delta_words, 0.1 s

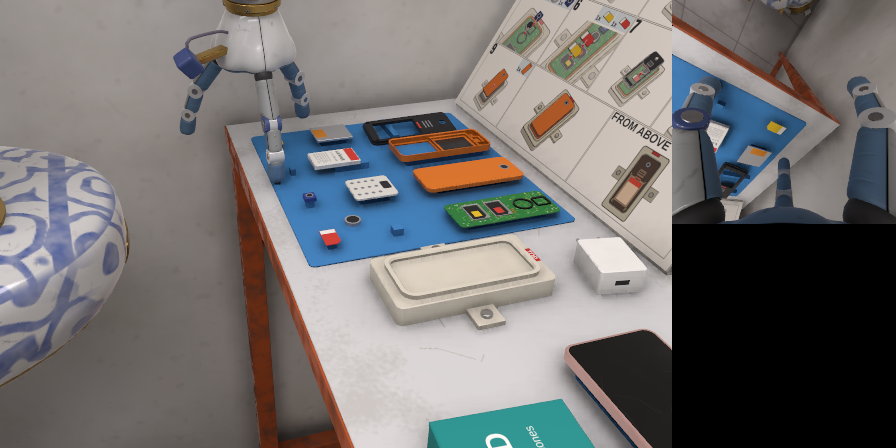R -96 311 716, -5 99 12, -36 -13 93, 142, tips 0 -82 147, 71 41 147, -71 41 147. Camera 337, 0 52 85, 100 1 0

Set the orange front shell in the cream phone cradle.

R up 1 tipaway 0t500500500i500500500m500500500
